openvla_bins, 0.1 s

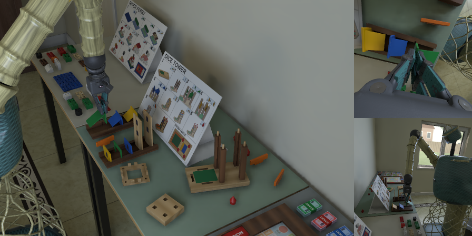R -305 -42 1829, 3 81 59, -88 30 -37, 4. Base. Camera 1140, -2 -81 -58

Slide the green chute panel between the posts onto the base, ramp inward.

129 128 111 127 129 130 1 128 128 128
